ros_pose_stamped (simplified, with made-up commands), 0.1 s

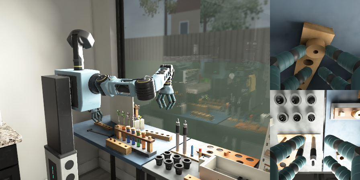R 383 -418 340, 0 0 -100, 0 100 0, 28, tips 18 -23 131, 19 22 131, -19 22 131, -19 -22 131. L 477 433 41, 8 -33 -94, 97 22 0, 23, tips 19 20 131, 19 -19 131, -19 -12 129, -19 12 129. Base. Camera -636 -1184 673, 69 70 -18, 71 -71 -2
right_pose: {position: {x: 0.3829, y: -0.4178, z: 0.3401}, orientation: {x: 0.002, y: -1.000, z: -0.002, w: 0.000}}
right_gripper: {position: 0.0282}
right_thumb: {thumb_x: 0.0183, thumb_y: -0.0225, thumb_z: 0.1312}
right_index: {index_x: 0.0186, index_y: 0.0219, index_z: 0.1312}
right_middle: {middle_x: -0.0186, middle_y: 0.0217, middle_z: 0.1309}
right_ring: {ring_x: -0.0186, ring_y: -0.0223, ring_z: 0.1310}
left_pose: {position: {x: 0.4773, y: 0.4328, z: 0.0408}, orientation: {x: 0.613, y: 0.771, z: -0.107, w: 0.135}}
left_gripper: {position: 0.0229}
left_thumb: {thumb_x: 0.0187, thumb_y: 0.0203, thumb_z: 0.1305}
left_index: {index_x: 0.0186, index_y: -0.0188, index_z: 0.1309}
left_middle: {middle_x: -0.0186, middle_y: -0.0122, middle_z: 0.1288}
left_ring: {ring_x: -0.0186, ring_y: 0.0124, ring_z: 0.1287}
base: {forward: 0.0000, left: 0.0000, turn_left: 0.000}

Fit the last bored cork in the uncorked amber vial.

right_pose: {position: {x: 0.3830, y: -0.4179, z: 0.3400}, orientation: {x: 0.002, y: -1.000, z: -0.003, w: 0.000}}
right_gripper: {position: 0.0286}
right_thumb: {thumb_x: 0.0181, thumb_y: -0.0227, thumb_z: 0.1312}
right_index: {index_x: 0.0186, index_y: 0.0220, index_z: 0.1311}
right_middle: {middle_x: -0.0186, middle_y: 0.0222, middle_z: 0.1308}
right_ring: {ring_x: -0.0186, ring_y: -0.0229, ring_z: 0.1311}
left_pose: {position: {x: 0.4733, y: 0.4262, z: 0.0616}, orientation: {x: 0.613, y: 0.771, z: -0.107, w: 0.135}}
left_gripper: {position: 0.0081}
left_thumb: {thumb_x: 0.0187, thumb_y: 0.0160, thumb_z: 0.1292}
left_index: {index_x: 0.0186, index_y: -0.0115, index_z: 0.1285}
left_middle: {middle_x: -0.0186, middle_y: -0.0120, middle_z: 0.1289}
left_ring: {ring_x: -0.0186, ring_y: 0.0127, ring_z: 0.1281}
base: {forward: 0.0001, left: 0.0000, turn_left: 0.000}
